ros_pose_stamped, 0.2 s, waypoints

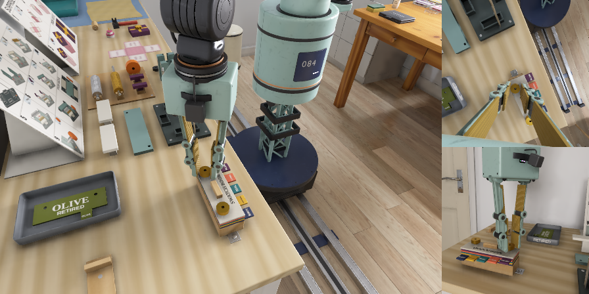R 507 -557 83, 0 0 -100, 54 84 0, 30. Camera 933 -697 552, -68 28 -68, 38 93 1
pose: {position: {x: 0.5069, y: -0.5570, z: 0.0830}, orientation: {x: 0.283, y: 0.959, z: -0.001, w: 0.000}}
gripper: {position: 0.0305}

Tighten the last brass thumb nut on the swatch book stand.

pose: {position: {x: 0.5071, y: -0.5567, z: 0.0831}, orientation: {x: 0.285, y: 0.959, z: 0.001, w: 0.001}}
gripper: {position: 0.0400}
